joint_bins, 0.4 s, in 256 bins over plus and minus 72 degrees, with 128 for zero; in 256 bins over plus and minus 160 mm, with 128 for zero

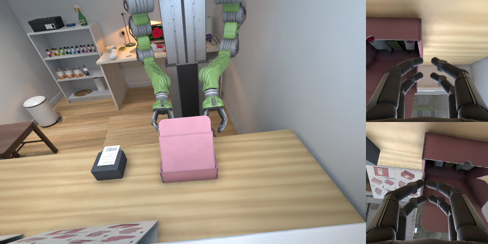R joints -19 -44 19 112 -21 -40 -51, 433 -152 157, 85 -1 -52, -6 99 -13, 3, tips 19 -13 145, 18 6 143, -18 10 144, -18 -10 143. L joints -31 -49 54 87 -12 -62 -34, 455 82 149, 73 1 -68, 1 100 2, 16, tips 19 16 147, 18 -16 146, -18 -16 146, -18 16 146. Torso joints 780. Base. Camera 1017 -51 683, -77 -1 -64, 6 99 -9

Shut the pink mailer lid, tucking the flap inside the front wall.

107 122 136 137 123 103 107 37 128 126 128 128 134 130 128 131 129 128 123 130 163 164 143 87 192 83 91 0 128 124 127 128 132 127 128 132 127 128 124 127 128 128 128 128
